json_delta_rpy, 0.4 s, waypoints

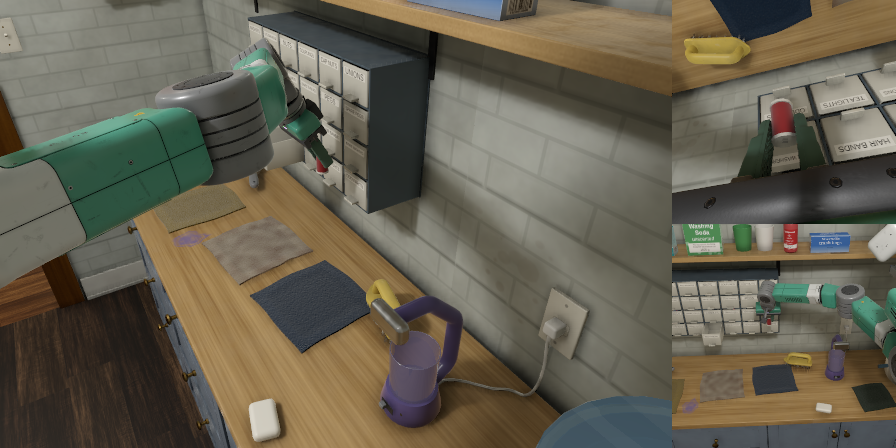R 625 399 1148, 50 0 -87, 0 100 0, 23. Base. Camera 207 -377 1570, 42 72 -55, 86 -51 -2

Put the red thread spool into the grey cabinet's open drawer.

{"arm": {"position": {"x": 0.0, "y": 0.6, "z": 0.2}, "rotation": {"roll": -0.3, "pitch": 0.5, "yaw": 0.0}, "grip": 0.13}, "base": {"forward": -0.1, "left": 89.3, "turn_left": 0.0}}
